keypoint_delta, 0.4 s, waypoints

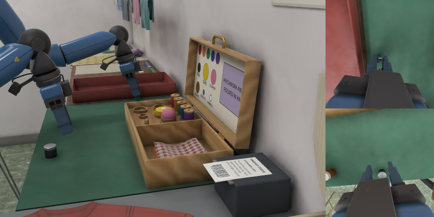R -268 334 904, 21 98 6, 27 0 -96, 47. L -116 375 1366, 24 97 0, -2 0 -100, 18. Base. Camera 1177, -1 31 95, 100 3 0

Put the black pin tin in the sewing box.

R461529490498500500498500500 L500500499500501519499500483 B500500500
